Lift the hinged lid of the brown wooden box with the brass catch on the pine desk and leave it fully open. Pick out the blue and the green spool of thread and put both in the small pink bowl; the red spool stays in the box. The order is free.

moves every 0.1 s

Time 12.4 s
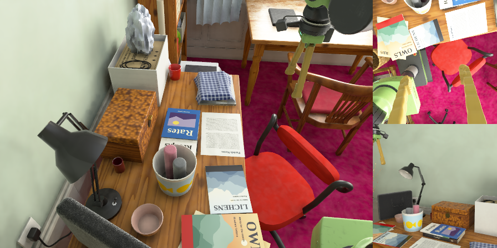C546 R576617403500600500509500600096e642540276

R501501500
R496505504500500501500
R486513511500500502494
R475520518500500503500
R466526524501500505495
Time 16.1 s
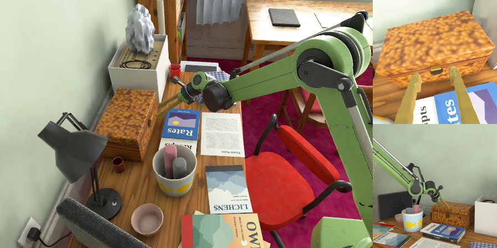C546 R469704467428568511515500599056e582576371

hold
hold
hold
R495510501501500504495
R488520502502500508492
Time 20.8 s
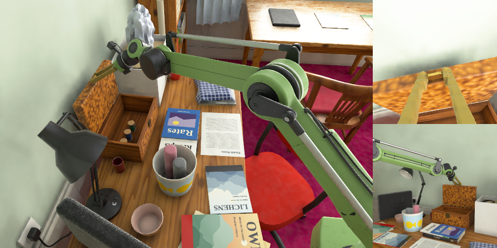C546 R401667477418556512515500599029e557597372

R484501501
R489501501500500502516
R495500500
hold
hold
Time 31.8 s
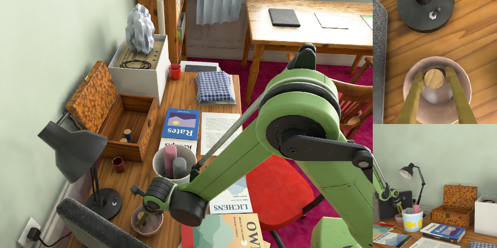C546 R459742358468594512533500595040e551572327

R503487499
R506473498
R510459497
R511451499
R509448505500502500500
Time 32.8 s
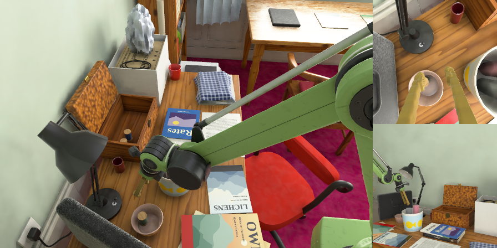C546 R459708374470594514543500590041e574555323

R483497554500510500500
R483498554500510500500
R483498554501511500500
R483499554501510500500
R483498554501510501500
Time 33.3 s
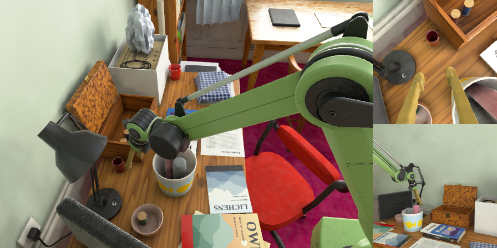C546 R450707399474595518558500582043e567563335

R483498554501510501503
R483498554501510500500
R483499554501510500504
R483499554501510500500
R483498553501510500500
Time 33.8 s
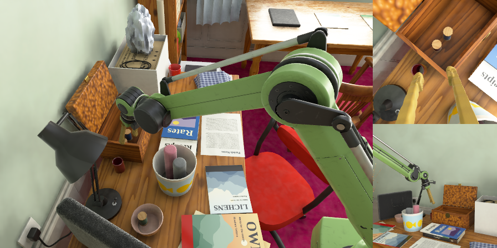C546 R439706431479595522573500569047e558576348

R483498553500510501500
R483500553500510501500
R484508552501510500500
R485519547501509500503
R489533536501507501503
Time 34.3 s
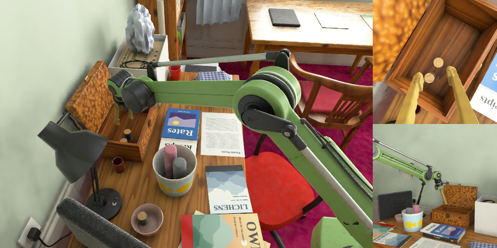C546 R430709457484596525584500555047e549595361

R493542524501504501503
R496540510502502501503
R499531503
R501516500
R501506500500500500500
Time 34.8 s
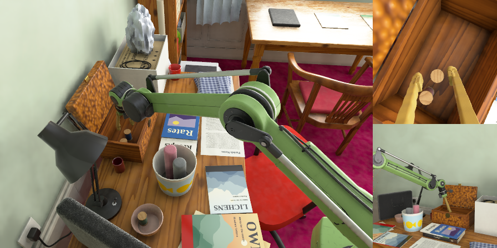C546 R428725464484595527586500551050e544608367

hold
hold
hold
hold
R501510500
R501520500
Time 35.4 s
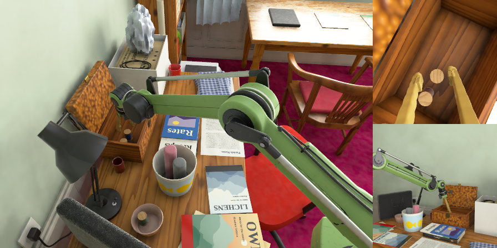C546 R428728464484595527586500551050e543609367

R501526500
R502526500
R503525500
R502521501
R501511500
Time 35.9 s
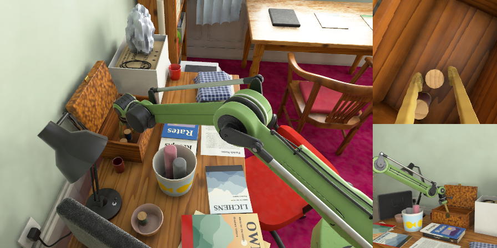C546 R428741464484595527586500551050e541616369

R501504500
hold
R501500500500500500478
hold
hold
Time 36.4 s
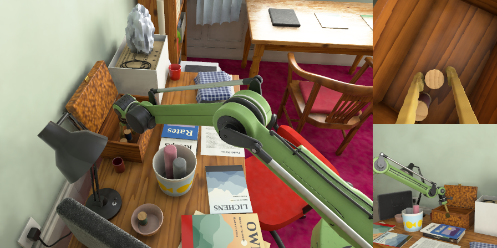C546 R428741464484595527586500551041e541616369

hold
hold
hold
hold
R501500500500500500495
hold
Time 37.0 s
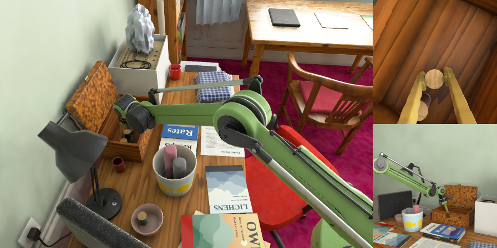C546 R428741464484595527586500551032e541616369

hold
hold
hold
R500487500
R500473500
R501459500
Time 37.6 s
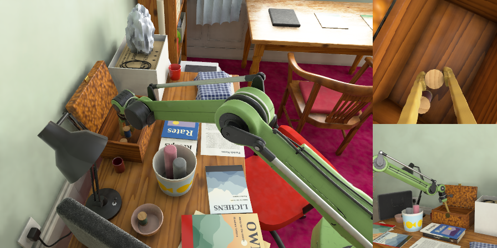C546 R428733464485595527586500551032e542613368

R502453499
R503449495500499500500
R505448488500498501500
R508454478500496501500
R512460468500494500500
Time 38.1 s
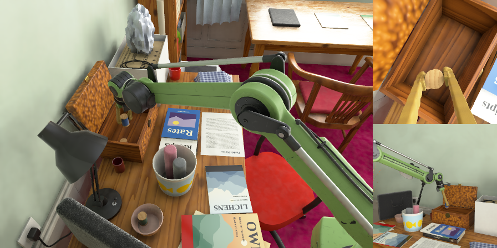C546 R431708457483595526584500555032e549596362

R515472459500492500500
R517483453500491500500
R518493450499491500500
R518497449499491499500
R518500449499490499500
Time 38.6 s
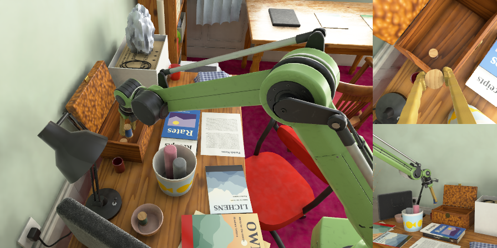C546 R440701432479595524574500568032e559575348

R519500449499490499500
R519500449499491499500
R519500448499491499500
R518500448499490500500
R518500448499490500500
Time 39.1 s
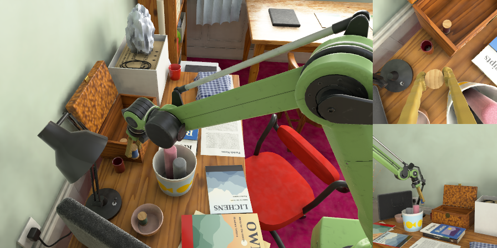C546 R450701405475595520561500580032e568562335

R518500449499490499500
R518501449499490499500
R519500448499491500500
R519500448499491500500
R519501448499490500500
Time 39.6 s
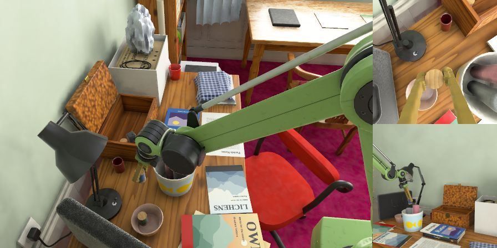C546 R460701378472595515546499589032e577554324

R519504449499490499500
R518513452499491499500
R515524457499492500500
R510537470499494500500
R507544481
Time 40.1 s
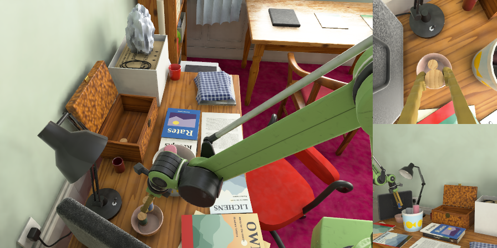C546 R468713356470595511533499594032e578552317

R503540492499498499500
R502530497
R502515499
R501505500
hold
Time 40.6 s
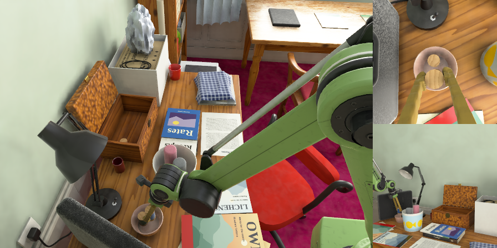C546 R468723355471595510532500595032e569558320

hold
hold
R501500500
R501506500
R501515500
R501523500
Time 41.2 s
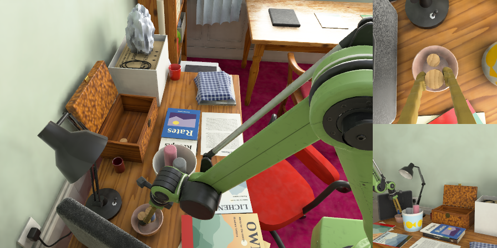C546 R468726355471595510532500595032e566559321

R501527500
R502528500
R502528500
R502524500
R501517500
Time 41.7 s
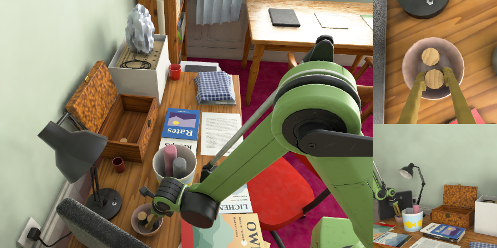C546 R469741355471595510532500595032e556568325

R501510500500500500514
R501505500500500500508
hold
hold
hold
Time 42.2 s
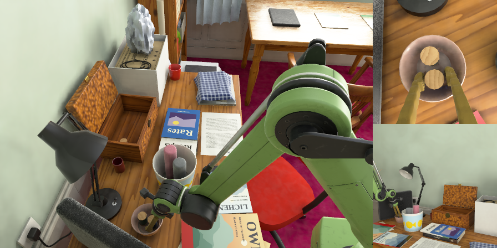C546 R469743355471595510532500595040e554570326

hold
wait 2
R502488500
R502475499500500500503
R505462498
R506456498500500500509
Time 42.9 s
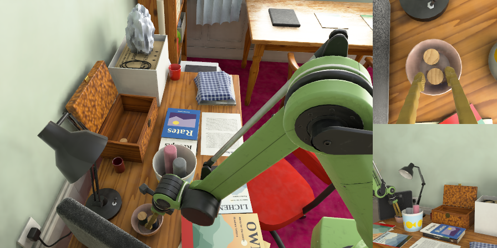C546 R469733355471595510532500595043e561563323

R508451498
R510451497500500501508
R512453496
R512457496500500501506
R509467497
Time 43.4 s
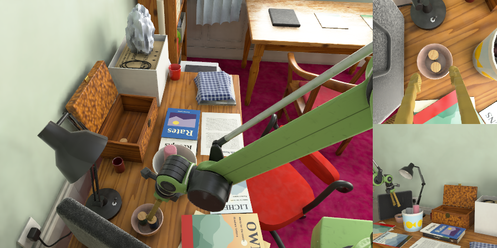C546 R474711353471595510532500595058e583549315

R506478498
R504489499
R502496500
hold
hold
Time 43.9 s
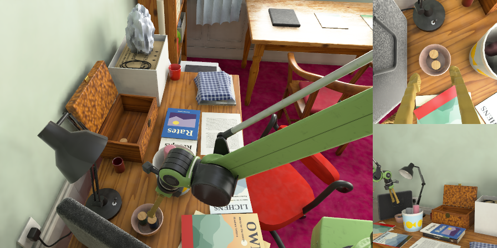C546 R476702353471595510532500595060e590546313

hold
hold
hold
hold
hold
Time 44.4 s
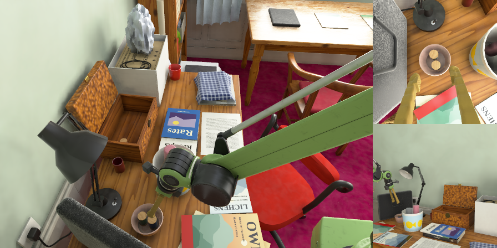C546 R476702353471595510532500595060e590546313

hold
hold
hold
hold
hold
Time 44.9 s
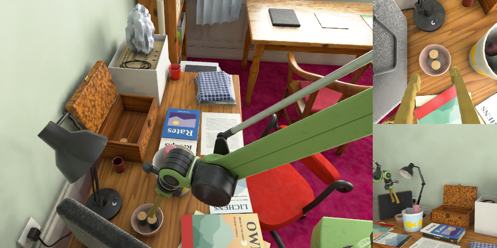C546 R476702353471595510532500595060e590546313

done
